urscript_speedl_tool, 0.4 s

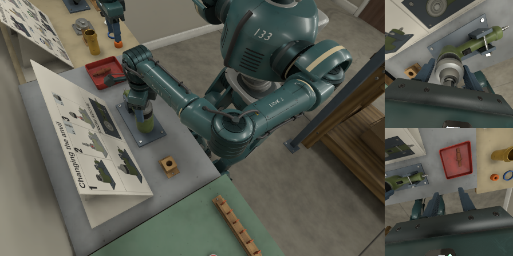R -209 516 701, -1 100 0, -55 0 84, 45. L -91 620 462, 1 100 0, 15 0 99, 66. Base. Camera 737, 9 83 54, 99 -11 0

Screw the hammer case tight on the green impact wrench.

speedl(in_tool([0.000, 0.000, 0.000, 0.00, 0.00, 0.00]), a=5) # right
rq_move(151) # right
speedl(in_tool([0.001, 0.000, 0.000, 0.00, 0.00, -2.08]), a=5) # left
rq_move(103) # left
set_base([0.000, 0.000, 0.000])
